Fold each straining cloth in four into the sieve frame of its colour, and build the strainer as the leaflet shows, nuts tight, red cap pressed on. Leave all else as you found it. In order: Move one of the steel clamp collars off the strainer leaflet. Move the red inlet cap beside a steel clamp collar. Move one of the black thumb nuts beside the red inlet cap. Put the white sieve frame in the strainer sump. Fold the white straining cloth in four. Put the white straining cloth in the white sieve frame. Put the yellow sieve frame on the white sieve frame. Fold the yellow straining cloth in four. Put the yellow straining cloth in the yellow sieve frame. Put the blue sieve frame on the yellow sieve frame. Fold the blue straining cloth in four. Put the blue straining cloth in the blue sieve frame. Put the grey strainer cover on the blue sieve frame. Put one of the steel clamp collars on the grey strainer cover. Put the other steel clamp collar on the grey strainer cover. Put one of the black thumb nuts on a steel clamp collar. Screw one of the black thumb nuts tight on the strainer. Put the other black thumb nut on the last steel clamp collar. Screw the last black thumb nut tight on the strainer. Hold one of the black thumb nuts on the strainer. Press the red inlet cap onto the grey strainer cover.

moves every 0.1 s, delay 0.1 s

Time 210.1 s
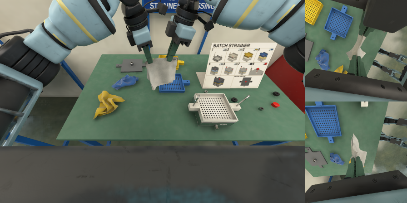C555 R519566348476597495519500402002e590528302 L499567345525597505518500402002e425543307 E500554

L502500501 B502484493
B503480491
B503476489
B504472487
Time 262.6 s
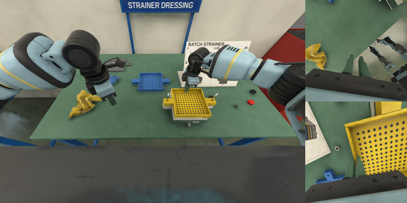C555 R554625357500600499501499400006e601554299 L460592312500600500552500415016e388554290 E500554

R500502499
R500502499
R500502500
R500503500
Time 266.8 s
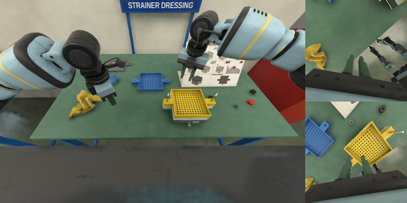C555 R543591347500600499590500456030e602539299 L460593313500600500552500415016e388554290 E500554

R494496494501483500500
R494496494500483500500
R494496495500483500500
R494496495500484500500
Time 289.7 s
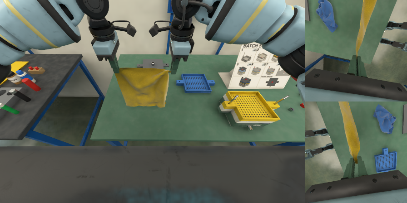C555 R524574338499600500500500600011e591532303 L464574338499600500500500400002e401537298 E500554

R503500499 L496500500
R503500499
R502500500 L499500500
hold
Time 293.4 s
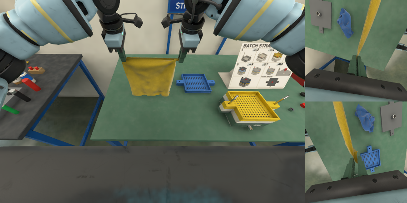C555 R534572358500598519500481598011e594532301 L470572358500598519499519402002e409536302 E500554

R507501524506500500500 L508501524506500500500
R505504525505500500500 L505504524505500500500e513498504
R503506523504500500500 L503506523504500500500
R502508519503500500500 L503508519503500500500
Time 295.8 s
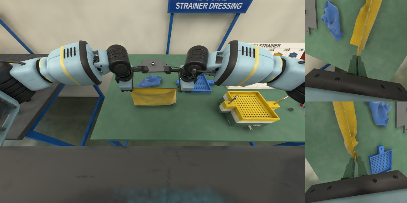C555 R538609341500596529500471596011e609550296 L474609342500596528499528404002e402554299 E500554

R500516482499500500500 L500516482
R500517481 L500517482
R500517481 L500517482499500500500
R500516482 L500516481
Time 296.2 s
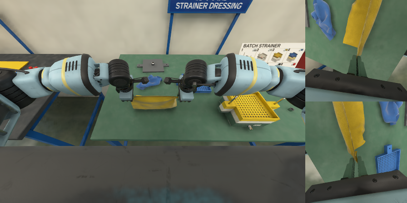C555 R538616333500596528500472596011e611554294 L474616334500596528500528404002e400558298 E500554

R500516482499500500500 L500516481
R500516481 L500516482
R500516481e503506497 L500517481499500500500
R500516481499500500500e502505498 L500516481
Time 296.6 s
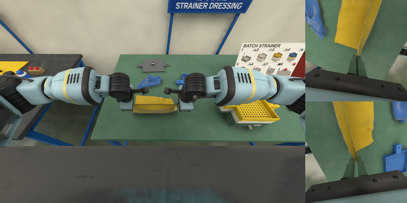C555 R538622326500596527500473596011e612557293 L474622326500596527500527404002e399561296 E500554

R500517481 L500516481499500500500
R500517481 L500516481e499507498
R500515482 L500516482
R500516481499500500500 L500516481499500500500
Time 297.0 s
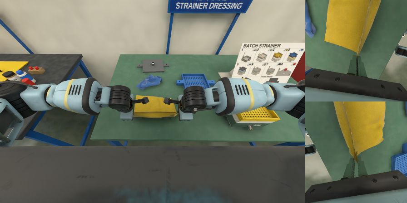C555 R538630317500596526500474596011e613561292 L473630317500597526500526403002e398566295 E500554

R500516481 L500516481
R501516481 L500516481
R500516481499500500500 L500516482499500500500
R500516481 L500516481
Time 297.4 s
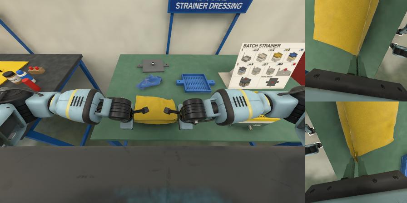C555 R538637308500597525500475597011e613566290 L473637309500597525500525403002e397571293 E500554

R500515482 L500516482
R500514484 L500514484
R500512487499500500500 L500511487499500500500
R500508491 L500508491
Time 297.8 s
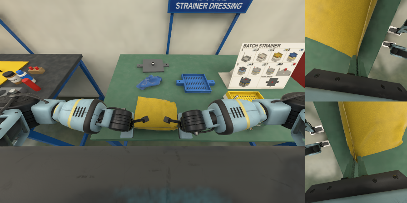C555 R538643302500597524500476597011e613571289 L473643302500597524500524403002e398575291 E500554

R500505494 L500505494
hold
L500501499
hold
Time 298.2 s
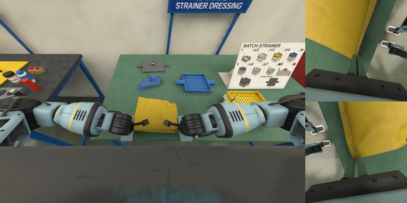C555 R538644300500597524500476597011e613572288 L473644300500597524500524403002e398577291 E500554

hold
R500500500500500500517 L500500500500500500522
hold
hold
hold
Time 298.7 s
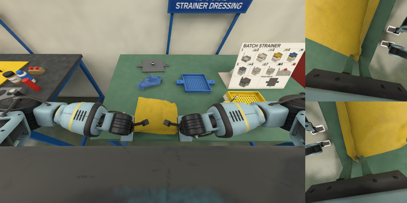C555 R538644300500597524500476597028e613572288 L473644300500597524500524403024e398577291 E500554

hold
hold
hold
R502498496498500500500 L499497496498500500500
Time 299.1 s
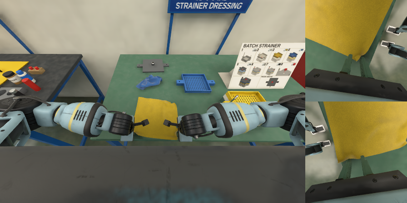C555 R538644300500597524500476597028e613572288 L473644300500597524500524403024e398577291 E500554

R503494492496500500500 L497494492496500500500
R503488492495500500500 L497489492495500500500e497490502
R502483494493500500500 L498484494493500500500
R502477499492500500500e503481504 L499478499493500500500
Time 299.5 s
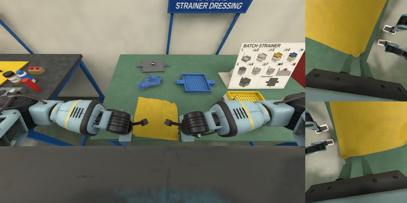C555 R539639297499599516500484599028e615569288 L472640297500599516500516401024e396573292 E500554

R502474505493500500500 L499475503493500500500
R503476513495500500500 L497476511494500500500
R505481520496500500500 L496480518496500501500
R507484525497500500500 L495483523497500501500
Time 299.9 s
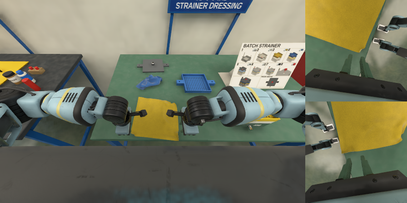C555 R540629302499600508500492600028e616561289 L471630301499600508500508400024e395566293 E500554

R507485526498500500500 L495484524498500500500
R507484526498500499500 L495484524498500500500
R507484526498500499500 L495484524498500500500
R507485526498500500500 L495485525
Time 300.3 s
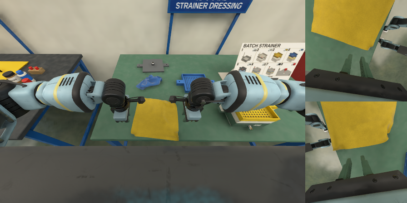C555 R543623312500600505500495600028e617557289 L469623310499600505500505400024e394563293 E500554

R507485526498500500500 L494485525498500500500
R507484526498500500500 L495484524498500500500
R506485525498500500500 L495484524498500500500
R506487522e496490504 L496487521
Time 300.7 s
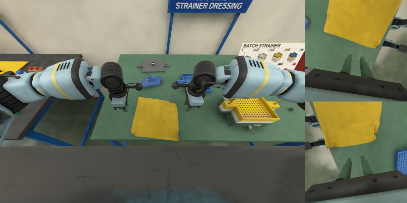C555 R547616325500600501500499600028e616553291 L467616323500600501500501400024e395558295 E500554

R505490518499500500500 L496489517499500500500
R504493512 L497492511e502492502
R502495508 L499495507
R501497504 L500498503
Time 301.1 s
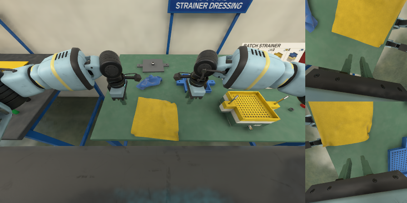C555 R548613330500600500500500600028e615551291 L466612328500600500500500400024e396556296 E500554

hold
hold
R498503499500500500517 L501503500500500500521
R496507498 L504507500
R494512496500501500500 L507512500500501500500
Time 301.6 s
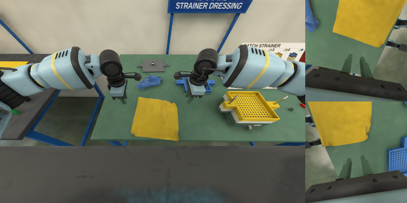C555 R548613331500600500500500600034e614551292 L466613328500600500500500400032e397556296 E500554

R493515494500502500500 L509515500500502500500
R491518493500503500500 L510518500500503500500
R489520493500503500500 L512520500500503500500
R489520493500502500500 L512521499500502500500
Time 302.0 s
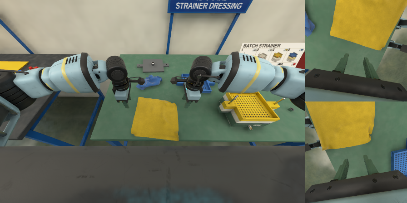C555 R545619328500600500503500600045e613554293 L470619328500600500497500400045e399559297 E500554

R489521492499502500500 L513521499500502500500
R490521493500503500500 L512521500500502500500
R491522494 L511521500500502500500
R492522495500501500500 L508522500500502499500
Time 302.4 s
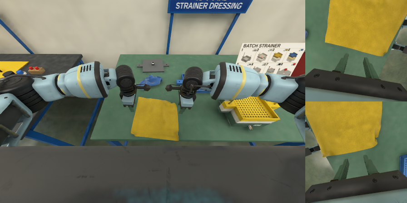C555 R540629325500600500507500600045e608560295 L475629328499600500493500400045e406565299 E500554

R493523496500501500500 L506523500
R495523498500501500500 L505523500e507509501
R497523499 L504523500
R498520500e495507501 L503520500
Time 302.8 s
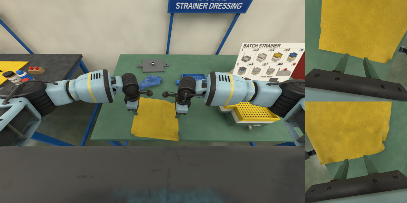C555 R537639323500600500509500600045e606566295 L478639328500600500492500400045e409569299 E500554

R498517500 L501516500
R499512500 L501512500
R500508500 L500508500
R500503500 L500503500
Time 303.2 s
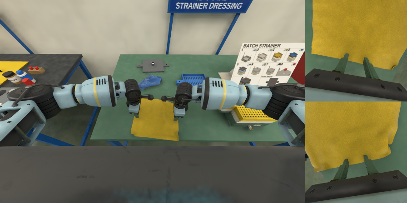C555 R537646323500600500508500600045e604568295 L479646328500600500492500400045e410572299 E500554

hold
hold
R500500500
L500501500
R500501500 L500502500
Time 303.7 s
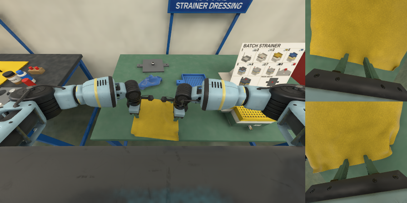C555 R536646323500600500508500600045e604568295 L479646328500600500492500400045e410572299 E500554

R500503500 L500503500
R500503500 L501503500
R500503500 L501503500
R500503500 L500503500
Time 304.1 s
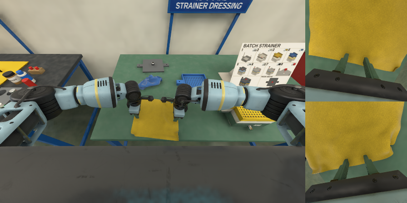C555 R536647323500600500508500600045e604568295 L479647328500600500492500400045e410573298 E500554

R500503500 L499504500
R500504500
hold
hold
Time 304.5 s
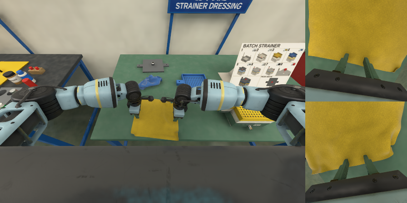C555 R536647324500600500508500600045e604569295 L479648328500600500492500400045e410573299 E500554

R500503500 L500503500
hold
R500502500
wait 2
R500502500500500500493 L500503500500500500493
R500503500
R500503500500500500493 L499503500500500500493
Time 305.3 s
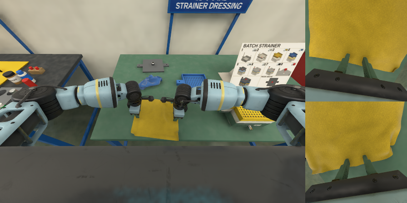C555 R536647323500600500508500600038e604569295 L479647328500600499492499400038e411573299 E500554

hold
R500503500500500500493 L499503500500500500493
hold
R501503500500500500493 L499503501500500500493
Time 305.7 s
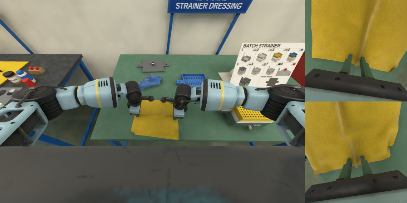C555 R536647323500600500508500600027e604569296 L479647328500600500491500400025e411573299 E500554

hold
R501502500500500500493 L499503500500500500493
R501503500
R500503501500500500495 L499503500500500500496
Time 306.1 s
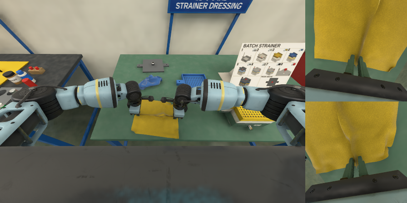C555 R536647323500600500508500600013e604569295 L479647328500600500491500400012e411573299 E500554

hold
R501503500500500500497 L499504501500500500497
hold
R500503500500500500497
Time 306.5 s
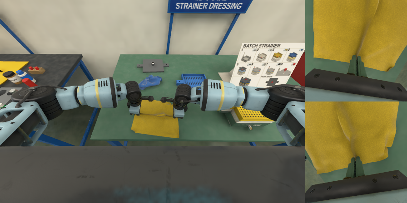C555 R536647324500600500508500600002e604569296 L479648328500600500491500400002e410573299 E500554

L499503500
L499503500500500500497
R501503500499500500504
hold
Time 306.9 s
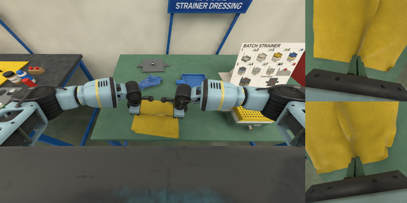C555 R536647324500600500508500600002e604569295 L479647328500600500491500400002e410573299 E500554

L500503501500500500504
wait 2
L499504500
L499503500
hold
R500504500
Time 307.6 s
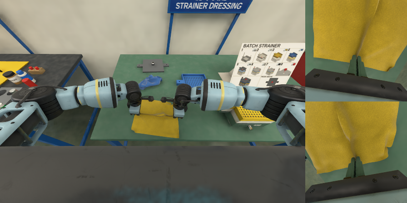C555 R536647324500600500508500600002e604569295 L479647328500600500491500400002e411573299 E500554

hold
R501503500
L500504500
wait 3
R501500501 L499501501
R501496501 L499497502
R500490503 L499492503
R500485504 L499486503
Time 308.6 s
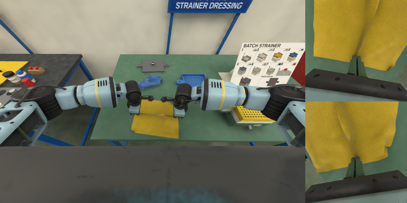C555 R536645324500600499508501600002e604567295 L479646329500600500491500400002e410572298 E500554

R501482504 L499483504
R501481505 L499482505
R500481508 L499482506
R499482509 L499483507500499500500
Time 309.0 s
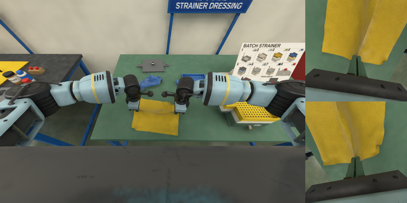C555 R537638326500600500508500600002e605565296 L478639330500600500491500400002e409570299 E500554

R499483511500499500500 L499483509
R499484512 L498483511500499500500
R498485514500498500500 L498485511
R498485516 L498485512500498500500
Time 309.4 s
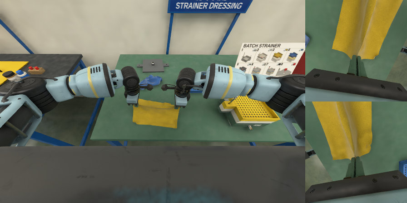C555 R536630332500600499507501600002e603560298 L478631335500600500492500400002e409565301 E500554

R498486516500498500500 L498485512
R498486515 L498485512500498500500
R498485515501499500500 L498485513
R498485515501498500500 L498484513500499500500e504488504
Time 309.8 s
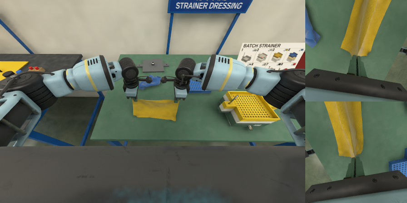C555 R535624338500600500505500600002e601558299 L477625340500600500495500400002e410563301 E500554

R498486515 L498485512500498500500
R498485516500499500500 L498485513500498500500
R498485516500498500500 L498485513500498500500
R498486515 L498485512
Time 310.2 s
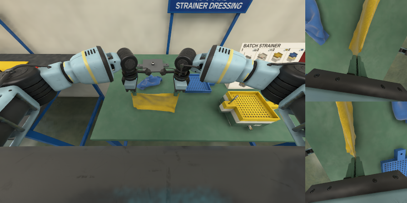C555 R534617346500600500502500600002e597554301 L476617346500600500498500400002e412558303 E500554

R499488513500499500500 L498488510500499500500
R499490510500499500500 L498490508
R499493507 L499492506500499500500
R499495505 L499495504
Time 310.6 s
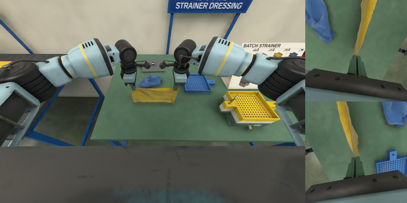C555 R534612350500600500500500600002e594552303 L475612350500600500500500400002e413555304 E500554

L500498502
L500500501
hold
hold
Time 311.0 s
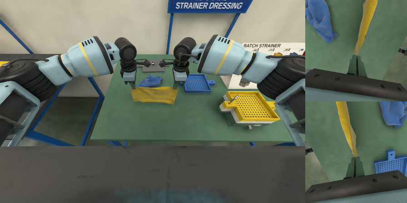C555 R534612351500600500500500600002e594551303 L475612351500600500500500400002e414555304 E500554

hold
hold
hold
hold
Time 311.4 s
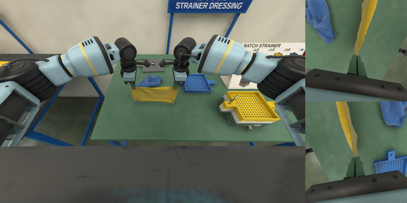C555 R534612351500600500500500600002e594551303 L475612351500600500500500400002e414555304 E500554

hold
hold
hold
hold
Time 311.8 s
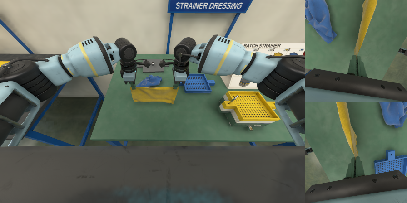C555 R534612351500600500500500600002e594551303 L475612351500600500500500400002e414555304 E500554

hold
hold
hold
hold
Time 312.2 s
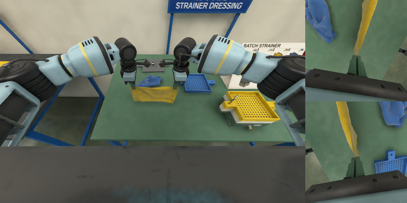C555 R534612351500600500500500600002e594551303 L475612351500600500500500400002e414555304 E500554

hold
hold
R500503500 L500503499
R500506499501499500500 L500506498501500500500
R500510497502499500500 L500510497502500500500
